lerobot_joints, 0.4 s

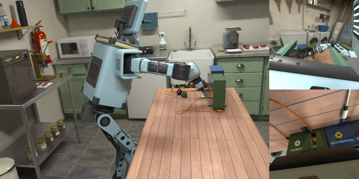R joints 105 63 -99 109 49 -75 93, 537 -402 60, 41 -32 -86, 61 79 0, 14. L joints 104 18 -14 135 -104 85 33, 328 48 566, 41 -91 -7, -91 -41 -9, 110. Torso joints 434. Base. Camera -562 -1629 682, 39 87 -32, 90 -43 -8
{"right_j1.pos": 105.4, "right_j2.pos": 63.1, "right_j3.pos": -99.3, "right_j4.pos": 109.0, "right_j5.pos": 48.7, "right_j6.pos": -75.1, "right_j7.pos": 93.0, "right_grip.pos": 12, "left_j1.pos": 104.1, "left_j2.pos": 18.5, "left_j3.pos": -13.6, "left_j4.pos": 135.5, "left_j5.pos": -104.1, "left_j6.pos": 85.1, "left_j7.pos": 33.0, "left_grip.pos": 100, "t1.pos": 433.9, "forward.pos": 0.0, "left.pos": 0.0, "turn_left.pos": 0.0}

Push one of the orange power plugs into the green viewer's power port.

{"right_j1.pos": 105.0, "right_j2.pos": 62.6, "right_j3.pos": -99.0, "right_j4.pos": 105.2, "right_j5.pos": 48.0, "right_j6.pos": -72.7, "right_j7.pos": 91.0, "right_grip.pos": 0, "left_j1.pos": 103.8, "left_j2.pos": 18.3, "left_j3.pos": -14.1, "left_j4.pos": 135.0, "left_j5.pos": -104.5, "left_j6.pos": 84.8, "left_j7.pos": 32.5, "left_grip.pos": 100, "t1.pos": 434.0, "forward.pos": -0.1, "left.pos": 0.1, "turn_left.pos": 0.0}
